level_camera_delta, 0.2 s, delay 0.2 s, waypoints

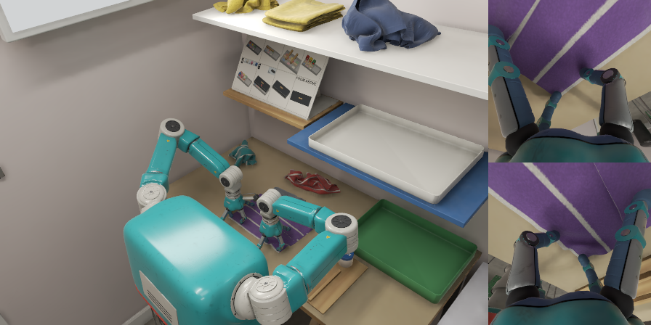R 9 1141 1024, -1 100 -1, 68 0 -73, 44, tips 0 -28 123, 94 0 110, 0 29 123, -92 0 112. L -128 1140 1172, 0 100 -1, 69 -1 -73, 44, tips 0 29 123, 96 0 109, 0 -29 123, -96 0 108. Base. Camera 1153, -5 59 80, 100 8 0

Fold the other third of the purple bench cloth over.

R500504500500499500485t500507498i498500501m500489497r499500500 L500503500500499500494t500496499i499500501m500506499r501500501 B500500500
